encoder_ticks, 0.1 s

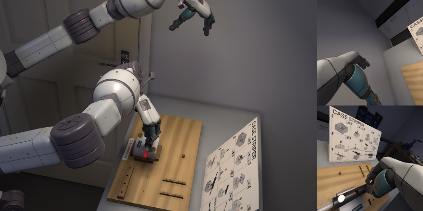R joints 154 22 -109 99 88 -107 137, 752 -65 165, 3 -2 -100, 36 -93 3, 5, tips 21 45 153, 34 70 155, 9 71 154. L joints 150 12 -67 37 53 -105 9, 940 196 477, -16 34 -93, -99 -4 16, 119, tips 21 14 152, 30 -130 154, 6 -130 154. Torso joints 293. Base. Camera 548 -1090 1157, 17 76 -63, 98 -17 6
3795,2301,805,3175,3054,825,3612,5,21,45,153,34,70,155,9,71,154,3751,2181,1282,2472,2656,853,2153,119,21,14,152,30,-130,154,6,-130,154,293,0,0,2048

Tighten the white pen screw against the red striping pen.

3792,2297,806,3167,3064,814,3623,0,24,54,151,33,66,154,9,68,152,3751,2181,1282,2473,2656,852,2154,119,21,13,152,30,-130,154,6,-130,154,293,0,0,2048
